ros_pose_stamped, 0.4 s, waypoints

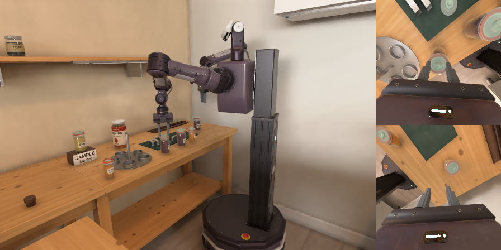R 391 -253 235, 0 -1 -100, 76 -65 0, 38. L 402 240 116, 0 0 -100, -79 -62 0, 37. Base. Camera -374 1272 494, 50 -83 -25, -86 -50 -3
right_pose: {position: {x: 0.3908, y: -0.2532, z: 0.2349}, orientation: {x: 0.910, y: 0.415, z: -0.002, w: 0.003}}
right_gripper: {position: 0.0380}
left_pose: {position: {x: 0.4022, y: 0.2398, z: 0.1159}, orientation: {x: -0.899, y: 0.438, z: 0.001, w: 0.000}}
left_gripper: {position: 0.0375}
base: {forward: 0.0000, left: 0.0000, turn_left: 0.000}

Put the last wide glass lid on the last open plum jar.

right_pose: {position: {x: 0.3910, y: -0.2530, z: 0.2350}, orientation: {x: 0.910, y: 0.415, z: -0.002, w: 0.003}}
left_pose: {position: {x: 0.4039, y: 0.2385, z: 0.1362}, orientation: {x: -0.899, y: 0.438, z: 0.003, w: 0.000}}
left_gripper: {position: 0.0425}
base: {forward: -0.0001, left: 0.0000, turn_left: 0.001}
